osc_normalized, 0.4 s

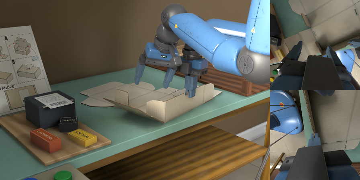R 445 -47 65, 1 0 -100, 100 0 1, 2. L 499 96 129, 38 -4 -93, -58 -79 -20, 85. Base. Camera -181 964 466, 62 -72 -32, -76 -65 0

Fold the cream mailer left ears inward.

[0.000, 0.000, 0.000, 0.000, 0.000, 0.000, 0.99, 0.362, -0.011, -0.044, 0.220, 0.258, -0.638, -0.90, 0.000, 0.000, 0.000]
